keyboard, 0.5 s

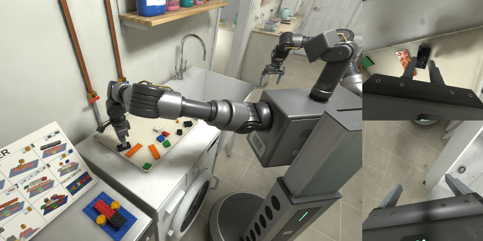R 608 591 1140, 0 100 0, -99 0 -15, 110. L -263 685 659, 0 100 0, -51 0 86, 33. Base. Camera 733, 2 63 77, 100 -3 0

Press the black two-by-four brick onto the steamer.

L> d1 f10 s1
